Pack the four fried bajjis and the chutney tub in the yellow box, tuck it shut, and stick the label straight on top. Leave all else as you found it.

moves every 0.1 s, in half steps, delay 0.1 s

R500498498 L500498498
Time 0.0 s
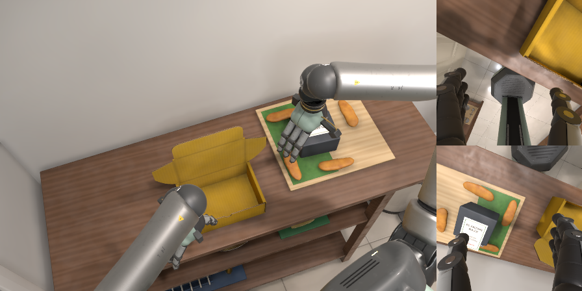C559 R546750406500600499426499432126t500425645i523574647m500574647r477574647e616667380 L468772343499600500574500568126t500576645i523426647m500426647r477426647e444678275

R500494498 L500494498
R502482496e496484502 L500482498e500484502
R502466496e496466502 L500466496e498468502
R500452496e494454501 L502452496e500458502
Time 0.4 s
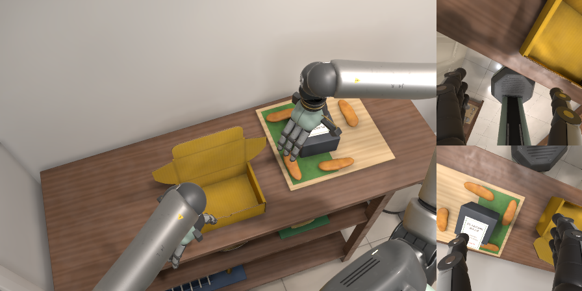C559 R546748406500600499426499432126t500425645i523574647m500574647r477574647e616666380 L468770343500600500574500568126t500576645i523426647m500426647r477426647e444677275

R500444496e494452497 L502446496e502454500
R500446498e494454499 L500448498e502456500
R500456498e494458503 L500456498e500460502
R500462498e494460503 L500460498e500462504
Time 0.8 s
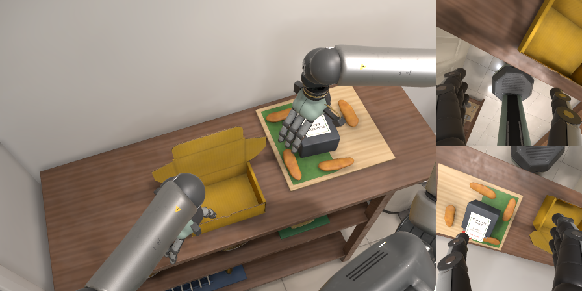C559 R546737406500600499426499432126t500425645i523574647m500574647r477574647e616655379 L468759343499600500574500568126t500576645i523426647m500426647r477426647e444667275

R502458498e496460500 L500460498e500460502
R502458496e496460502 L500460498e500462502
R500462496e496462504 L502462496e498464504
R500474496e495466507 L502472496e497468506
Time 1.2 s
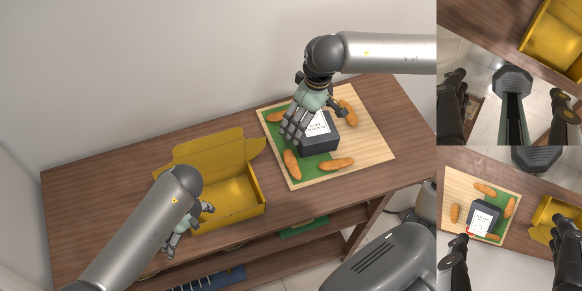C559 R546728406500600499426499432126t500425645i523574647m500574647r477574647e616647379 L468750343499600500574500568126t500576645i523426647m500426647r477426647e444658275

R500486498
hold
hold
L500496498
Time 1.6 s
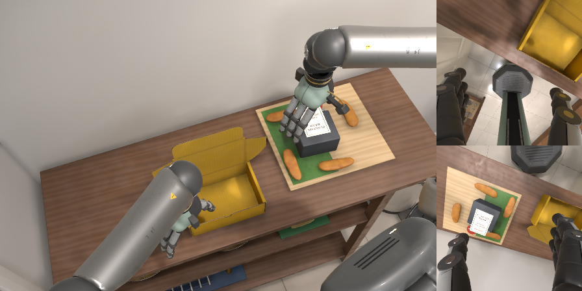C559 R546726406500600499426499432126t500425645i523574647m500574647r477574647e616642380 L468748343499600500574500568126t500576645i523426647m500426647r477426647e444654275

hold
B500499499
B500495489
B499487471
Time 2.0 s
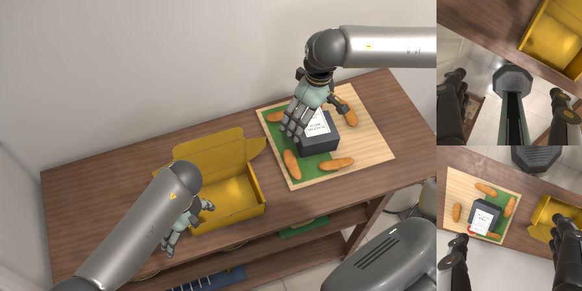C559 R546726406500600499426499433126t500425645i523574647m500574647r477574647e616642380 L468748344500600500574500568126t500576645i523426647m500426647r477426647e444654275

B498480456
B498477451
B498480457
R502498496 B499487472
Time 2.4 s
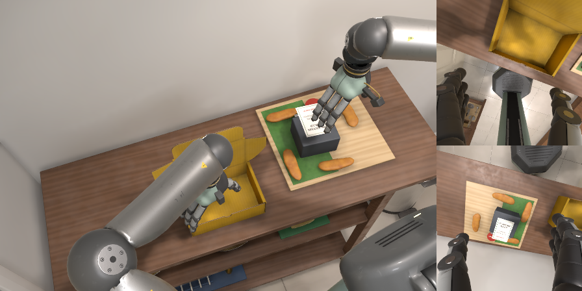C559 R572726412500600499418499443126t500425645i523574647m500574647r477574647e634642378 L486748361499600500582500557126t500576645i523426647m500426647r477426647e452654293

hold
hold
hold
hold
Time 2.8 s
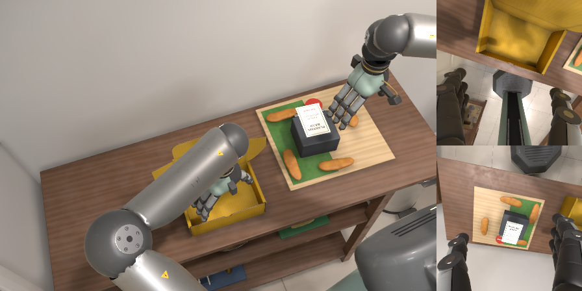C559 R576725412500600499417500445126t500425645i523574647m500574647r477574647e642642376 L489748363500600500584500555126t500576645i523426647m500426647r477426647e455654300

hold
hold
hold
hold
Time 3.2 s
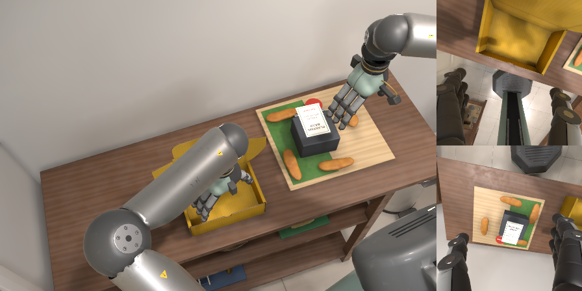C559 R578726413500600499416499445126t500425645i523574647m500574647r477574647e642642376 L491748364499600500584501555126t500576645i523426647m500426647r477426647e456654300

hold
hold
Ri500502499r500502499
Ri500509496r500509496
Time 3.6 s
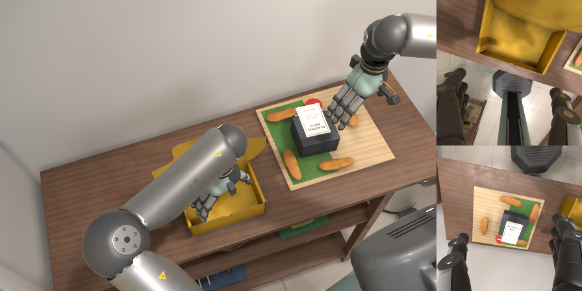C559 R577726413500600499416499445126t500425645i523574647m500574647r477574647e642642376 L490748364500600500583500555126t500576645i523426647m500426647r477426647e456654300

Ri500514493r500514493
Ri500522487r500522487
hold
Ri500513491r500513491
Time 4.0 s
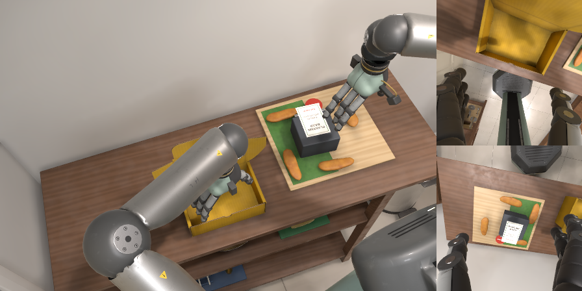C559 R577726413500600499416499445126t500425645i523591638m500574647r477591638e642642376 L490748364499600500584500555126t500576645i523426647m500426647r477426647e456654300

Ri500508493r500508493
Ri500506495r500506495
hold
R502502502500494500500t500503500i500502499m500497500r500502499 L495498494500494496500t500497500i500503500m500503500r500503500
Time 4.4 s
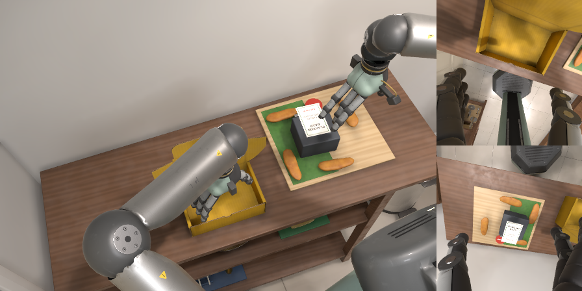C559 R577726413500600499416499445126t500424645i523602629m500574647r477602629e642642376 L490748364499600500584500555126t500576645i523426647m500426647r477426647e456654300

R505512510500478500500t500507500m500494500 L487500491501480488500t500493500i500507500m500507500r500507500
R506522520500460500500t500509500m500491500 L475502486502464480500t500490500i500509500m500509500r500509500
R507532530502442500500t500511500m500490500 L464502479501452472500t500489500i500510500m500510500r500510500
R512542539502426500500t500510500m500489500 L460502476503444468500t500490500i500510500m500510500r500510500
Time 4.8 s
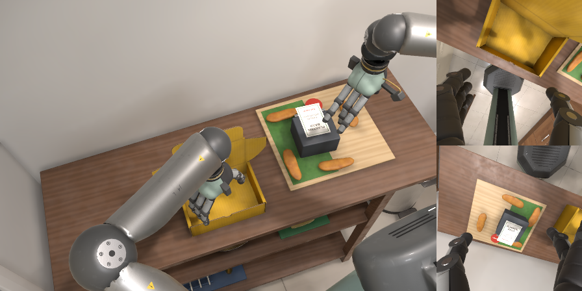C559 R579730417500600499430499428116t500432645i523603629m500566647r477603629e641643377 L487748362510599502571492570116t500568645i523434647m500434647r477434647e450657296

R514550545500414500500t500508500m500489500 L460502476503440466500t500492500i500511500m500511500r500511500
R516552549502408500500t500506499m500489499e483524530 L462502475501440466500t500494500i500511500m500511500r500511500
R519554551502406500500t500506499m500489499e485532535 L462502475501440466500t500495500i500511500m500511500r500511500
R519556551500404500500t500506500m500489499e485536537 L462502475503442466500t500494500i500511500m500511500r500511500
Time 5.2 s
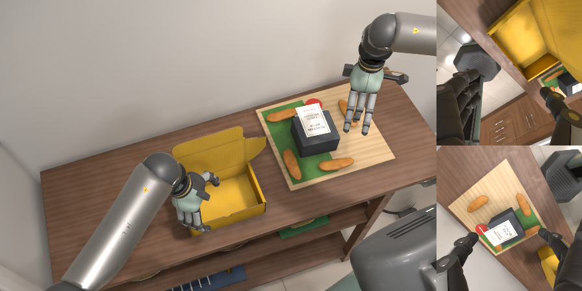C559 R581741427500600499488499401093t500441645i523603629m500552647r477603629e639646381 L478749357532594513529477593094t500559646i523447647m500447647r477447647e435669278

R519554551502404498500t500507500m500489495e481532534 L462502477503442466500t500493500i500511500m500511500r500511500
R517554551502404498500t500508500m500489490e481536532 L462504475501440466500t500492499i500511500m500511500r500511500
R517556551500404500500t500509500m500491489e477534530 L461504473503440466500t500491499i500512500m500512500r500512500
R517556551500404500500t500509496m500496493e470526527 L464502475503442466500t500490500i500512500m500512500r500512500
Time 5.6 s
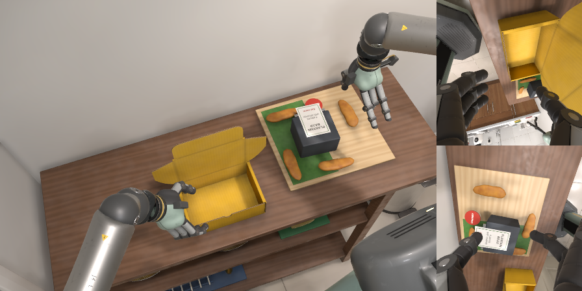C559 R585754439501600499557499418071t500449645i523603629m500537639r477603629e636653388 L470750353545583533479474594074t500552645i523460647m500460647r477460647e428682256

R517554551502404500500t500509493m500497494e472530529 L466502477503442466500t500490500i500512500m500512500r500512500
R517554551502404498500t500509491m500498497e468532529 L464504477503440466500t500490500i500511500m500511500r500511500
R519554551500406498500t500508491 L466502475501440466500t500490500i500506500m500506500r500506500
R516550547500412498500 L466502475501442466500t500489500i500505500m500505500r500505500
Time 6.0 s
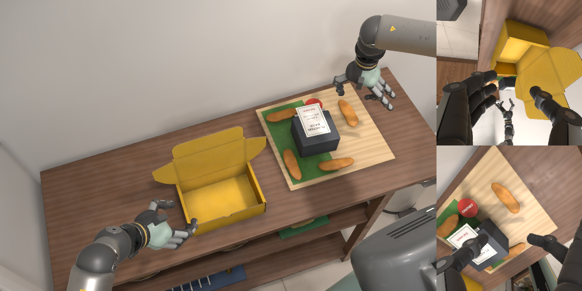C559 R589766450502600500597498475055t500460638i523603629m500533632r477603629e630660394 L461750349546570555435484574050t500541645i523474647m500474647r477474647e429694234

R514546543500420500500t500503495e466528519 L466502477503440466500t500488500
R511536535502434500500t500502496e478534520 L466502477503440466500t500488500
R510526523502454500500t500501502i500499501m500496499r500499501e485524513 L468502477503440466500t500494499i500504499m500504499r500504499
R507516513502470500500t500498503i500499500m500500499r500499500e487514509 L468502477503440466500t500499500i500500499m500500499r500500499
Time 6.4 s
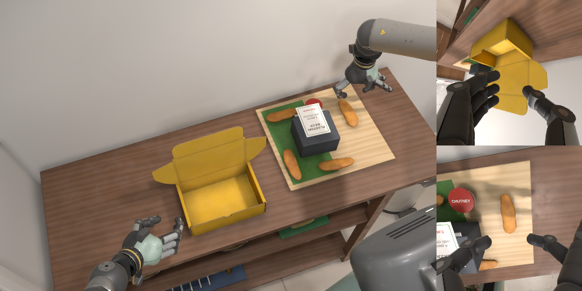C559 R592775459503600501596497529050t500465631i523603629m500533632r477603629e623665398 L453751344533559574408504538034t500529645i523477647m500477647r477477647e435702216

Rt500501500m500499500 L468502477503440466500t500497500
R502500500t500501497i500501499m500502500r500501499 L468502477501442466500t500497500i500498500m500498500r500498500
R502498498500500500500t500501497i500504496r500504496 L468502479501444468500e527520467
Ri500504496r500504496 L472502482501450472500e522516472
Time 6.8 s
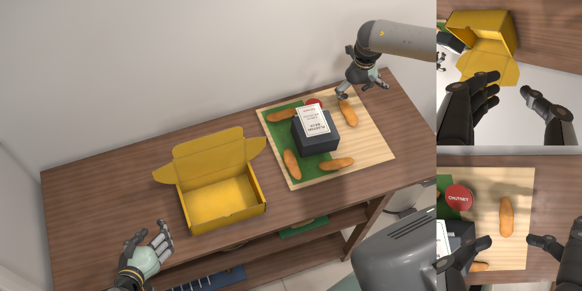C559 R592777460502600501593497538049t500466631i523599632m500532632r477599632e622666399 L445751340511552585405529495031t500526645i523477646m500477646r477477646e443706204

Ri500504496r500504496 L479500486502460478500
L487502489501472484500
L495500494501486492500
L500498498
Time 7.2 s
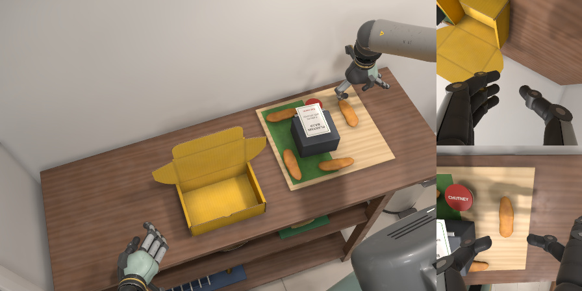C559 R592777460503600501592497538049t500466630i523600632m500533632r477600632e622666399 L441752337496550586415543471031t500525645i523477646m500477646r477477646e447708199

hold
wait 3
R504498498 L504496498
hold
R504498498
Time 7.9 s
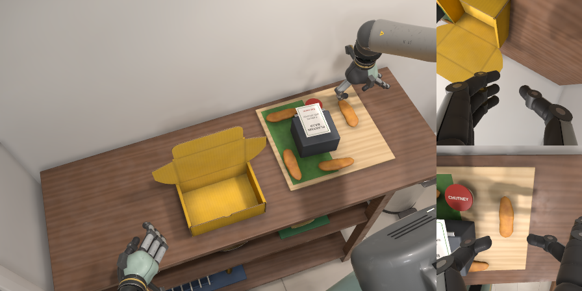C559 R592777460503600501593497538049t500466630i523600632m500533632r477600631e622666399 L441752337496550586415544470031t500525645i523477646m500477646r477477646e447708199

hold
hold
R497520492503504492500
R493546485507508485500e471528515
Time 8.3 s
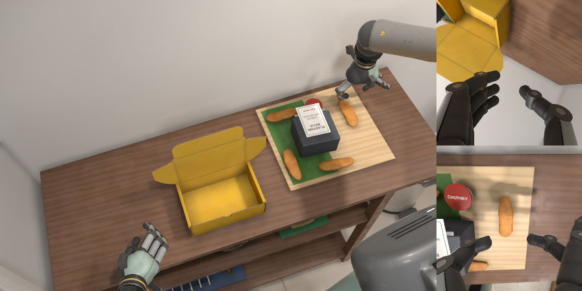C559 R593777460503600502593496537049t500466630i523600632m500533632r477600631e623666399 L441752337496550586415544470031t500525645i523477646m500477646r477477646e448708199

R495572488505506488500e478552522
R500584496 L502498500
R502576500
R502558498
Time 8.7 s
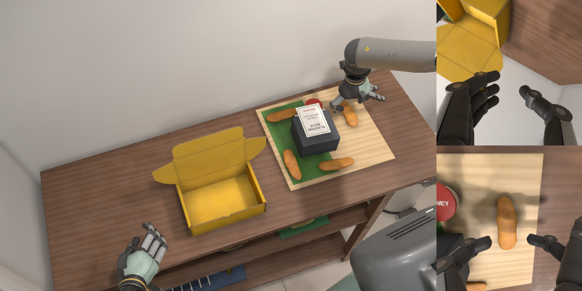C559 R592793458511599503593488534049t500466630i523600631m500533632r477600631e618675403 L441752337496550586415544470031t500525645i523477646m500477646r477477646e447708199

R500538498e480518506
R500526498e472506503
R500512498e478500500
hold
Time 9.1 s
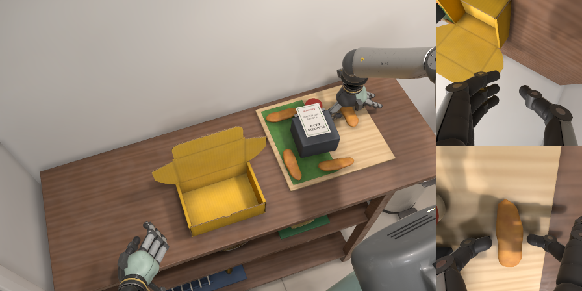C559 R592801458511599504593489534049t500466630i523600631m500533632r477600631e614679404 L441752337496550586415544471031t500525645i523477646m500477646r477477646e447708199

hold
hold
Rt500502500i500503498m500496499r500503498
Rt500504500m500495499
